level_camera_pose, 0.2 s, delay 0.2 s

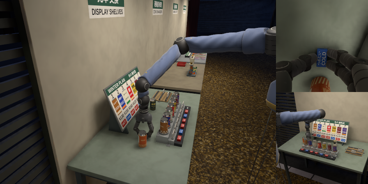R 30 771 1108, 1 100 0, 99 0 -14, 19, tips 0 -22 176, 15 20 178, -15 20 178. Base. Camera 797, -1 38 92, 100 1 0
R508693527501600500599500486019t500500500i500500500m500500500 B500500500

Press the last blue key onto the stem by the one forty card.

R509688532500600500599500485004t500509497i500494498m500494498
